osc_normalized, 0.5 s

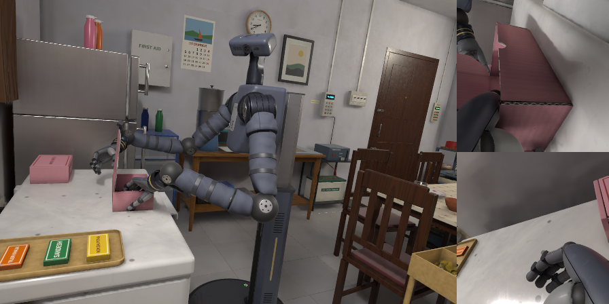R 623 11 950, -32 85 -43, 95 26 -18, 40, tips 15 20 124, 21 75 125, 4 75 125, -13 75 122, -27 78 109. L 484 221 867, 61 10 -78, -27 96 -8, 6, tips 12 -38 124, 21 -59 123, 4 -58 125, -13 -60 121, -28 -61 109. Base. Camera 313 1218 1281, -15 -97 -19, -99 13 10

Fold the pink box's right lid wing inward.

[-0.205, 0.110, 0.064, 0.008, -0.028, -0.002, 0.11, -0.001, -0.009, 0.007, 0.000, 0.000, 0.000, 0.000, 0.000, 0.000, 0.000, 0.000, 0.000, 0.000, 0.000, 0.000, 0.000, 0.000, 0.000, 0.000, 0.000, 0.000, 1.00, 0.000, 0.000, 0.000, 0.000, 0.000, 0.000, 0.000, 0.000, 0.000, 0.000, 0.000, 0.000, 0.000, 0.000, 0.000, 0.000, 0.000, 0.000]
